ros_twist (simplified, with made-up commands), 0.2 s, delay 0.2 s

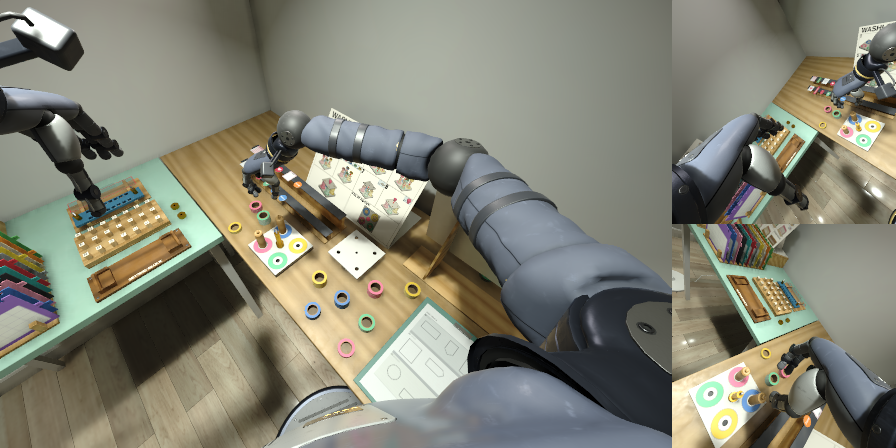R 641 -17 238, 0 0 -100, 60 80 0, 34, tips 15 22 124, 23 71 125, 7 71 125, -10 40 66, -21 39 59. L 474 174 495, 0 0 -100, -100 0 0, 96, tips 15 12 123, 21 -106 124, 4 -106 125, -13 -107 122, -28 -104 102. Base. Head -20 52. Camera 121 -25 730, 58 -21 -79, -34 -94 0

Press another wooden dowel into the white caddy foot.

right_twist: {linear: {x: -0.083, y: -0.189, z: 0.174}, angular: {x: 0.00, y: 0.00, z: 0.00}}
right_gripper: {position: 0.035}
right_thumb: {thumb_x: 0.000, thumb_y: 0.000, thumb_z: 0.000}
right_index: {index_x: 0.000, index_y: 0.000, index_z: 0.000}
right_middle: {middle_x: 0.000, middle_y: 0.000, middle_z: 0.000}
right_ring: {ring_x: 0.000, ring_y: 0.000, ring_z: 0.000}
right_little: {little_x: 0.000, little_y: 0.000, little_z: 0.000}
left_twist: {linear: {x: 0.000, y: 0.000, z: 0.000}, angular: {x: 0.00, y: 0.00, z: 0.00}}
left_gripper: {position: 0.096}
left_thumb: {thumb_x: 0.000, thumb_y: 0.000, thumb_z: 0.000}
left_index: {index_x: 0.000, index_y: 0.000, index_z: 0.000}
left_middle: {middle_x: 0.000, middle_y: 0.000, middle_z: 0.000}
left_ring: {ring_x: 0.000, ring_y: 0.000, ring_z: 0.000}
left_little: {little_x: 0.000, little_y: 0.000, little_z: 0.000}
cmd_vel: {linear: {x: 0.000, y: 0.000}, angular: {z: 0.00}}
head: {pan: 0.00, tilt: 0.00}
